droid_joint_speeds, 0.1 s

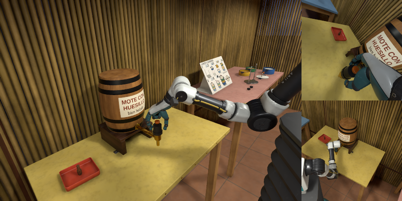R joints 15 17 98 13 -76 5, 514 -330 183, -2 -1 -100, 100 -6 -2, 49, tips 15 15 125, 24 79 125, 7 79 125, -10 39 63, -22 40 59. Torso joints 456. Base. Camera 414 359 621, 17 -90 -40, -99 -16 -5

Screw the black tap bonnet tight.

[0.32, 0.46, -0.45, 1.68, -0.26, -2.00, 0.49, 0.000, 0.000, 0.000, 0.000, 0.000, 0.000, 0.000, 0.000, 0.000, 0.000, 0.008, 0.010, 0.000, 0.000, 0.000, 0.000, 0.000, 0.000, 0.00]
